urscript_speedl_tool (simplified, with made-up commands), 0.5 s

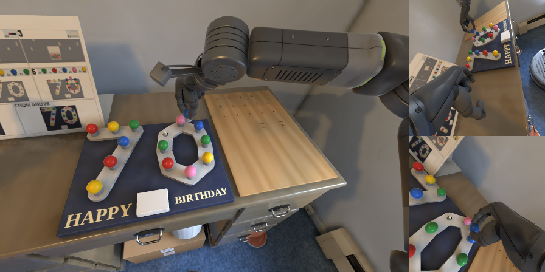R -22 303 353, 0 100 0, -48 0 87, 19, tips 15 29 124, 24 63 126, 7 65 125, -10 42 56, -22 41 51. L -408 258 118, 0 100 0, -74 0 -68, 32, tips 16 -15 108, 16 -79 109, 6 -44 74, -10 -40 66, -21 -39 59. Base. Head -15 33. Camera 411, 6 75 66, 100 -8 0

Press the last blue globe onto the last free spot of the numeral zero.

right: speedl(in_tool([0.111, 0.027, 0.054, 0.00, 0.00, 0.00]), a=5)
right: rq_move(243)
right: set_thumb([0.000, 0.000, 0.000])
right: set_index([0.000, 0.000, 0.000])
right: set_middle([0.000, 0.000, 0.000])
right: set_ring([0.000, 0.000, 0.000])
right: set_little([0.000, 0.000, 0.000])
left: speedl(in_tool([0.000, 0.000, 0.000, 0.00, 0.00, 0.00]), a=5)
left: rq_move(171)
left: set_thumb([0.000, 0.000, 0.000])
left: set_index([0.000, 0.000, 0.000])
left: set_middle([0.000, 0.000, 0.000])
left: set_ring([0.000, 0.000, 0.000])
left: set_little([0.000, 0.000, 0.000])
set_base([0.000, 0.000, 0.000])
set_head([0.00, 0.00])
